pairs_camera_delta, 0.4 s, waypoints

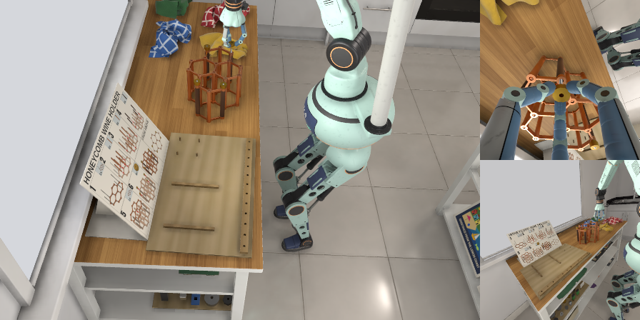R -34 -464 1731, -6 66 75, 47 68 -57, 20, tips 0 -16 146, 16 10 146, -16 10 146. Base. Camera 1189, 6 -66 -75

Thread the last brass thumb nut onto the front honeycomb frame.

position x=-1 y=+4 z=+5 rotation rx=+0.9 ry=+0.1 rz=-0.5 grip=-15 thumb thumb_x=+0 thumb_y=+8 thumb_z=-3 index index_x=-10 index_y=-6 index_z=-5 middle middle_x=+10 middle_y=-6 middle_z=-5 | base forward=+0 left=+0 turn_left=+0.0
